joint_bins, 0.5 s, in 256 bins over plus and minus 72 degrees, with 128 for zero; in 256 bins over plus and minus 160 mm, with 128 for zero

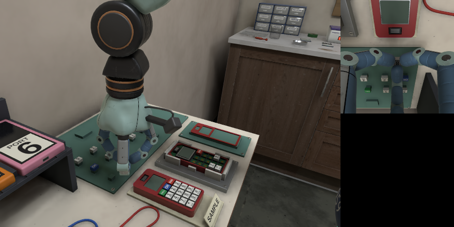R joints -13 34 106 -3 33 -41, 460 110 34, 0 0 -100, 55 84 0, 9, tips 0 -12 132, 11 6 133, -11 6 133. Torso joints 280. Base. Camera 252 431 345, 33 -82 -46, -92 -40 6

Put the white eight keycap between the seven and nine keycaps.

139 112 163 129 109 117 0 128 128 128 128 128 128 128 128 128 128 128 128 128
